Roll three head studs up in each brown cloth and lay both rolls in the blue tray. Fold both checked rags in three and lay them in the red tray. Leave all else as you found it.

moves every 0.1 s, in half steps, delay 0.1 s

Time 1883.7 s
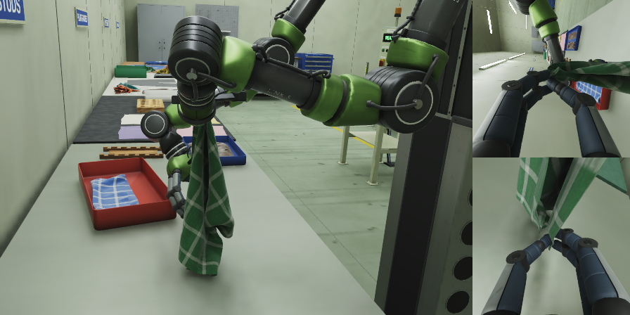C517 R473601473518562424420464451000t500495647i512507648m488507648e521515525 L480533454492514599503599487000t500501645i512491647m488498646e567524422

Rt500525484i500480489m500480489
Rt500524485i500480490m500480490
hold
hold
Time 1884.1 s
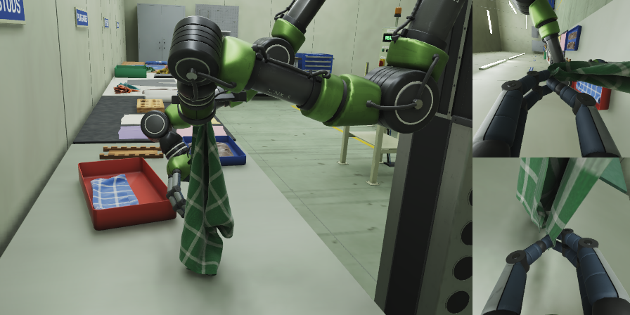C517 R473601473518562424420464451000t500497646i512506647m488506647e521515525 L480533454492514599503599487000t500501645i512491647m488498646e567524422

hold
R504498501
R503496503501502503500 L503498499500498500500
R504494506 L503498497500494500500
R503490509502506507500 L506498494498486499500
R504486512501508509500 L507498492496482501500
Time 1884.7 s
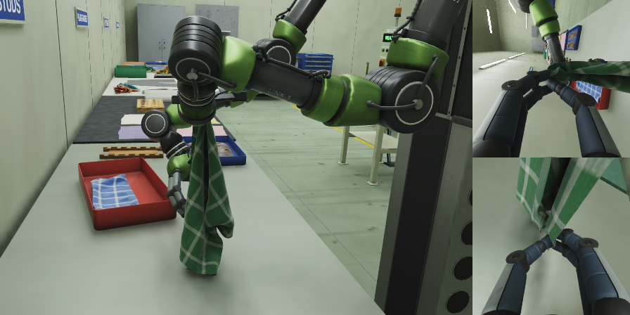C517 R473601473517563424420464452000t500497646i512506647m488506647e523516525 L480533454491514599503599487000t500501645i512491647m488498646e567524422

R504482514501510511500 L508498490496478501500
R505478516500510513500 L508498488496476499500
R503476516502510513500 L508496488496476499500
R503476516502510513500 L508498488496476499500
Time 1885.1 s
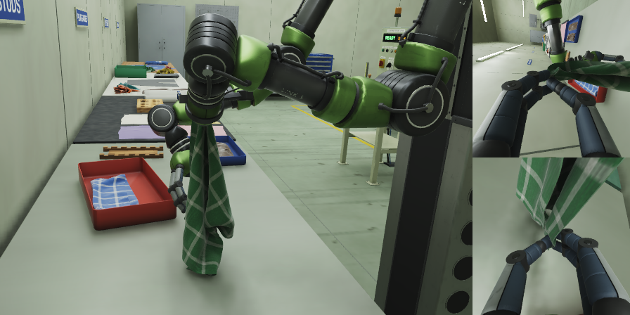C517 R473598475511564424420460455000t500497646i512506647m488506647e530520527 L480533453481516597504599485000t500501645i512491647m488498646e572526423

R503474516502510513500 L508498488496476499500
R503474516500510513500 L509498486496474499500
R503472516500510513500 L509498486496476499500
R503472518500510513500 L509498486496476499500
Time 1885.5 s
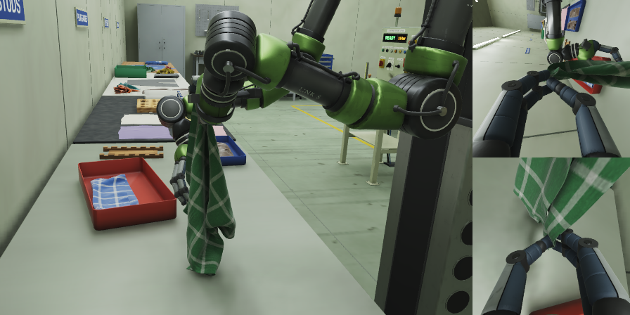C517 R473595478502565424421455459000t500497646i512506647m488506647e539524530 L481533450468518593507598483000t500501645i512491647m488498646e578527424

R503472518502512513500 L508498484494474498500
R503470518504514514500 L509498484494474498500
R505468516505514516500 L510500482493474496500
R504466518506516519500 L510502482493474496500
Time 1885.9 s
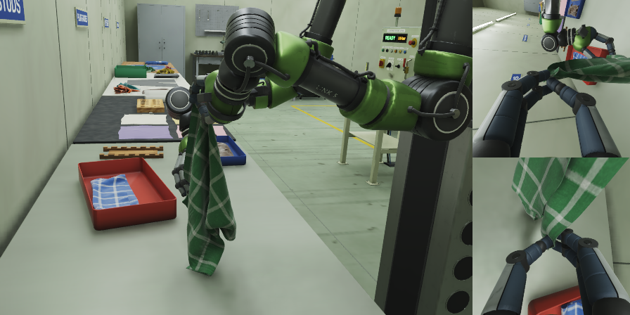C517 R473591480493566425422450463000t500497646i512506647m488506647e546526532 L481532448456521587511598482000t500501645i512491647m488498646e584528426

R504462518506516519500 L511504480493474496500
R504462518506516519500 L511506480493472496500
R504460518506516519500 L511508478493472496500
R504460520506518519500 L511508478493472496500
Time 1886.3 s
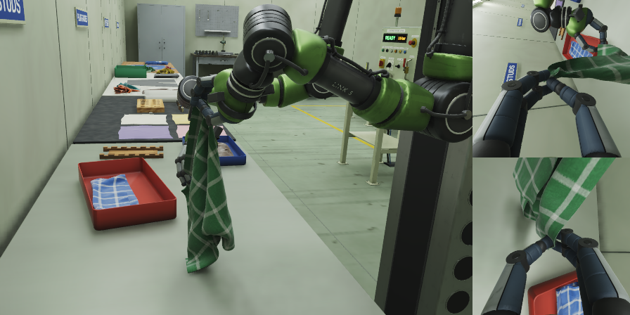C517 R473585483479567429425443468000t500497646i512506647m488506647e557528534 L483534444443526578517597480000t500501645i512491647m488498646e591529428

R503458518506518519500 L512508477493474496500
R503456518506518519500 L512510477493474496500
R503456516506516519500 L509510478493474496500
R504456514506516519500 L511512478491472495500
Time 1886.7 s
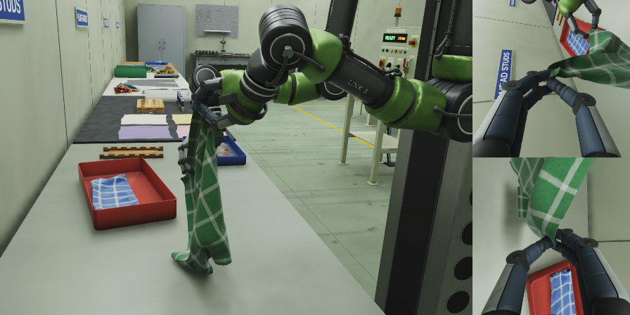C517 R473578486465567434428436473000t500497646i512506647m488506647e565529536 L484535440434530568522595479000t500501645i512491647m488498646e596529429

R504458512506516519500 L509510480491472495500
R505460510507516517500 L511510480494474494500
R503460509505516516500 L509510480494476494500
R504460508503516516500 L511512480494478494500
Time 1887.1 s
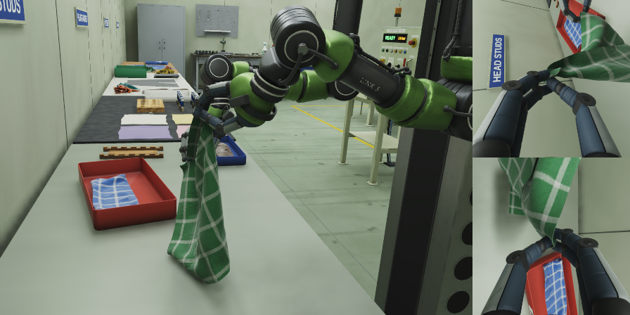C517 R473573488455566440432431476000t500497646i512506647m488505647e570529537 L485537437426534558527594479000t500501645i512491647m488498646e600529430

R504460506504516514500 L509512480494478494500
R504460506504514514500 L509512480494480494500
R504458506504514514500 L509512480494480494500
R504460506504514514500 L509512480494480494500
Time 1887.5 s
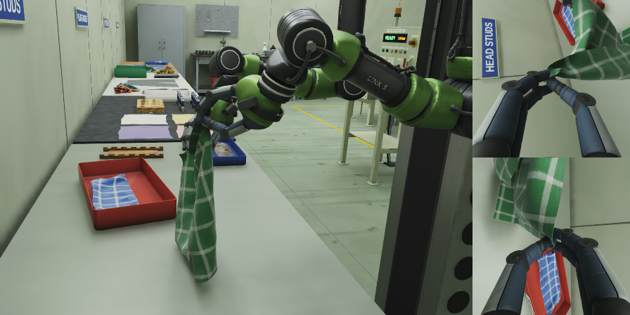C517 R473566489445563445435426480000t500497646i512506647m488505647e575529538 L486539434421539548533592479000t500501645i512491647m488498646e603529431

R503458505504514514500 L508512482494480492500
R504460506504514514500 L508514482494480492500
R505460504504514514500 L508516482492480491500
R505460504504514514500 L508516482492480493500
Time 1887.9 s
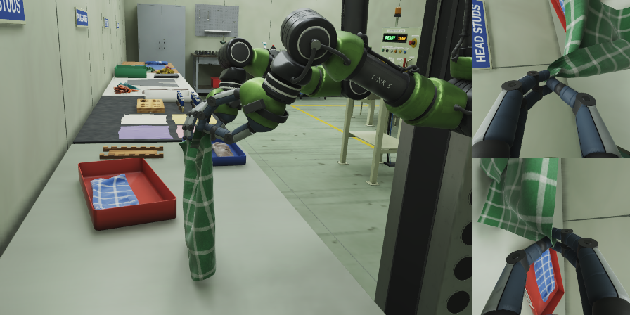C517 R473560490437560451439422483000t500497646i512506647m488505647e579528539 L486541430418543538539590480000t500501645i512491647m488498646e605528431

R503458503504514514500 L508516482494480494500
R504458501503514516500 L508516482494480494500
R504458501504516514500 L508516484494480492500
R506460500502514513500 L508516484494480492500
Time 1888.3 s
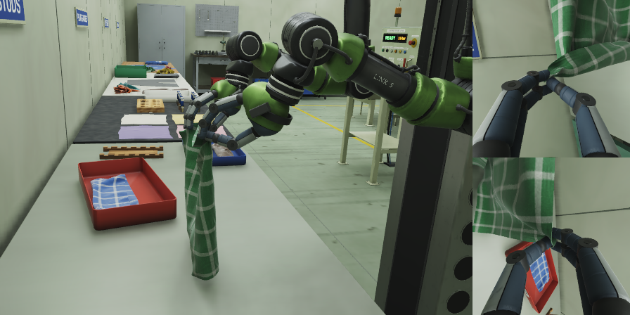C517 R473553491428555458445418486000t500497646i512506647m488505647e583528542 L487544427416548526545587482000t500501645i512491647m488498646e607528431

R504464501503512511500 L507516485494482494500
R504472501501510509500 L506512487495486496500
R504482501502506507500 L504508493
R504490501501504504500
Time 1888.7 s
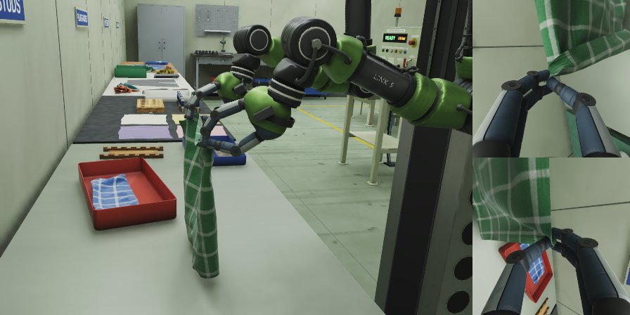C517 R473548491422552464449415488000t500497646i512506647m488505647e584528543 L488547424416552517549585483000t500501645i512491647m488498646e608528431

hold
hold
hold
hold
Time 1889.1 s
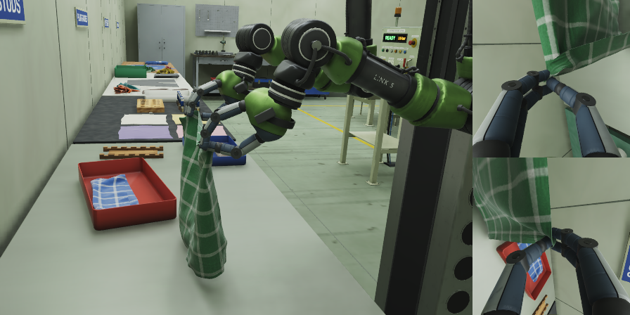C517 R474547491421551465450414489000t500497646i512506647m488505647e584527543 L488547424416552516550585484000t500501645i512491647m488498646e608528431

hold
hold
hold
hold
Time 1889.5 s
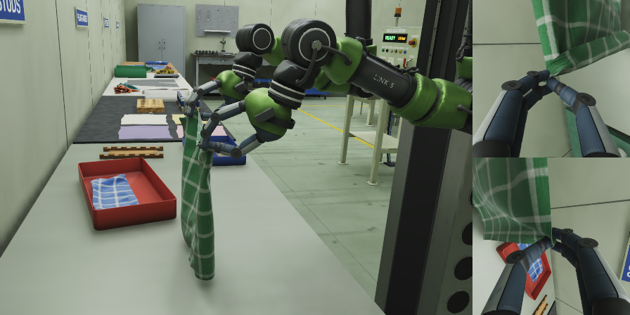C517 R474547491421551465450414489000t500497646i512506647m488505647e584527543 L488547424416552516550585484000t500501645i512491647m488498646e608528431

hold
hold
hold
hold
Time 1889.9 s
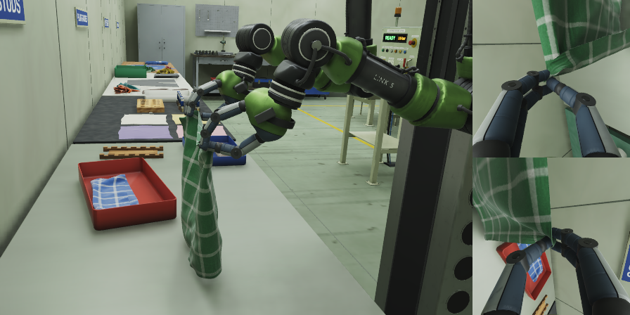C517 R474547491421551465450414489000t500497646i512506647m488505647e584527543 L488547424416552516550585484000t500501645i512491647m488498646e608528431

hold
hold
hold
hold
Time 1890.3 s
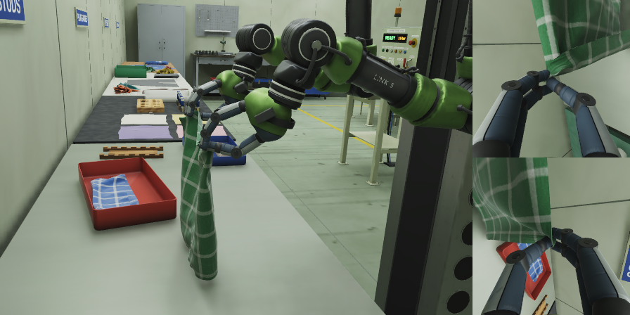C517 R474547491421551465450414489000t500497646i512506647m488505647e584527543 L488547424416552516550585484000t500501645i512491647m488498646e608528431

hold
hold
hold
hold
